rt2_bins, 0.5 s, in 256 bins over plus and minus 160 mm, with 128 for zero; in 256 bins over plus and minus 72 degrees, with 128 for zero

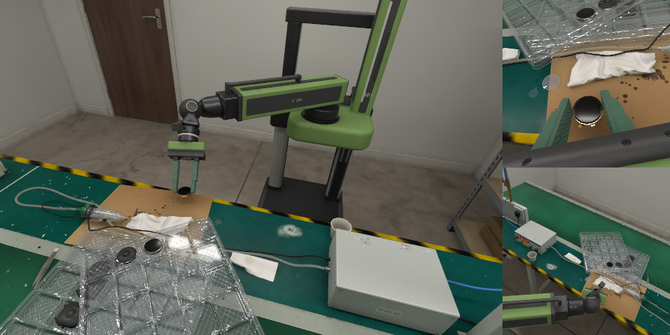R 586 -373 808, 72 18 -67, 25 -97 0, 42. Camera 1139 -44 1346, -79 -18 -59, -25 97 4

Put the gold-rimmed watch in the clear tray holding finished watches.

0 168 139 158 133 110 120 169
